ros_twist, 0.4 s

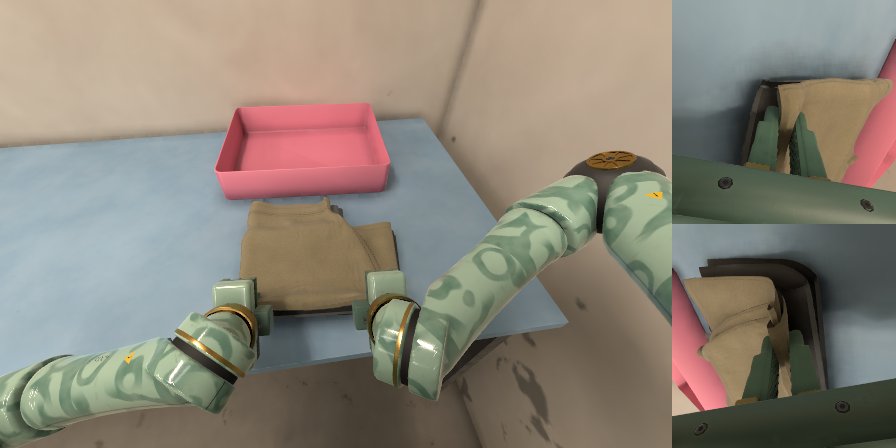R 395 -106 54, 65 -4 -76, -76 4 -65, 11. L 411 97 51, 65 -1 -76, 76 -6 65, 11. Base. Head -8 48. Camera 179 -11 490, 66 -9 -74, -14 -99 0

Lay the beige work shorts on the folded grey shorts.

right_twist: {linear: {x: 0.001, y: 0.000, z: 0.001}, angular: {x: -0.02, y: 0.00, z: 0.00}}
right_gripper: {position: 0.009}
left_twist: {linear: {x: 0.002, y: -0.001, z: 0.000}, angular: {x: 0.00, y: 0.00, z: -0.02}}
left_gripper: {position: 0.009}
cmd_vel: {linear: {x: 0.000, y: 0.000}, angular: {z: 0.000}}
head: {pan: 0.00, tilt: 0.00}
